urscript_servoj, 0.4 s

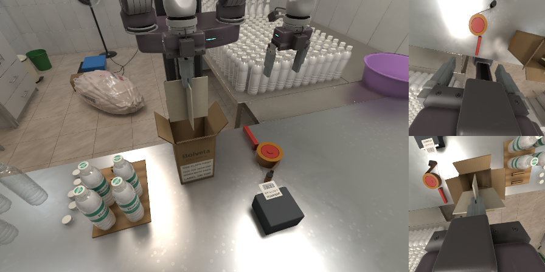R joints -13 22 15 97 -2 40 15, 474 -99 414, 10 -1 -99, 0 -100 1, 2. L joints 4 26 8 106 0 40 -4, 450 215 391, 0 0 -100, 0 -100 0, 94. Torso joints 973. Base. Camera 952 -189 690, -68 19 -71, 28 96 -1
servoj([-0.2261, 0.3760, 0.2640, 1.6973, -0.0415, 0.7064, 0.2540]) # right
rq_move(250) # right
servoj([0.0643, 0.4592, 0.1359, 1.8474, -0.0011, 0.6990, -0.0637]) # left
rq_move(0) # left
set_torso([0.973])
set_base([0.000, 0.000, 0.0000])

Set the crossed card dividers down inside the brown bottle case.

servoj([-0.2316, 0.4170, 0.2757, 1.6765, -0.0284, 0.6915, 0.2594]) # right
rq_move(255) # right
servoj([0.0652, 0.4578, 0.1362, 1.8490, 0.0004, 0.6987, -0.0656]) # left
set_base([0.000, 0.000, 0.0002])
